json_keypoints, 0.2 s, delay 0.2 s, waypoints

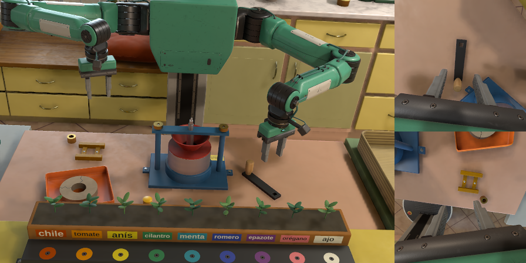R 472 -305 1016, 1 0 -100, 33 -94 0, 50. L 648 249 924, -1 0 -100, 52 -85 -1, 50. Base. Camera 1823 -74 1791, -83 6 -56, 3 100 6
{"right": {"points": [470.6, -305.4, 1135.8, 460.8, -272.4, 1015.6, 483.9, -338.3, 1015.9]}, "left": {"points": [648.9, 248.9, 1043.8, 665.9, 219.4, 923.6, 629.5, 279.1, 924.1]}, "base": [0.0, 0.0, 0.000]}

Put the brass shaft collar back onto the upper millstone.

{"right": {"points": [429.2, -386.5, 1113.5, 417.5, -354.9, 993.1, 443.5, -419.8, 993.8]}, "left": {"points": [648.7, 250.9, 959.2, 669.1, 223.1, 839.0, 626.6, 278.6, 839.3]}, "base": [0.5, -0.2, 0.000]}
